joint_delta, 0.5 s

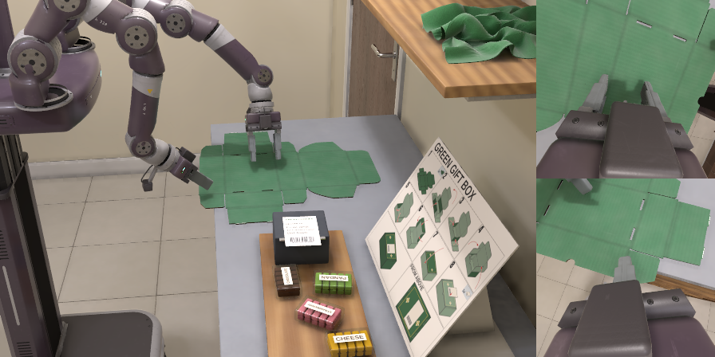R joints -5 36 77 79 -13 -57 -11, 416 -119 902, 67 24 -70, 42 -90 9, 0. L joints -8 78 21 36 38 46 -102, 585 16 902, 3 -45 -89, -99 -11 3, 60. Torso joints 871. Base. Camera 460 -1665 1768, 7 87 -49, 100 -9 -2

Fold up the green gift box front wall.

R480693522339346404505500 L491615436410492554470500 T497 B500500500
